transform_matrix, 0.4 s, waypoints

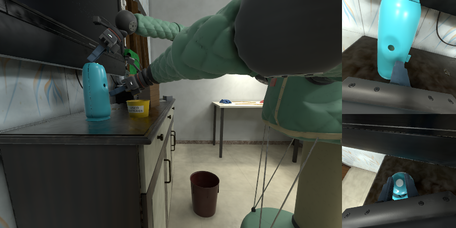R 966 187 1191, 61 33 -73, 48 -88 0, 28. L 902 164 1056, 93 3 -38, 4 -100 0, 0. Base. Camera 598 786 1077, 9 -98 -17, -100 -9 -2
right matrix: 0.637 0.476 0.606 0.966 0.347 -0.880 0.326 0.187 0.688 0.003 -0.726 1.191; gripper: 0.028
left matrix: 0.376 0.036 0.926 0.902 0.018 -0.999 0.032 0.164 0.926 0.004 -0.376 1.056; gripper: 0.000
base: 0.000 0.000 0.000

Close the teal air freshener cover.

right matrix: 0.650 0.483 0.586 0.966 0.361 -0.875 0.322 0.190 0.668 0.002 -0.744 1.176
left matrix: 0.376 0.036 0.926 0.914 0.018 -0.999 0.031 0.157 0.926 0.004 -0.376 1.055
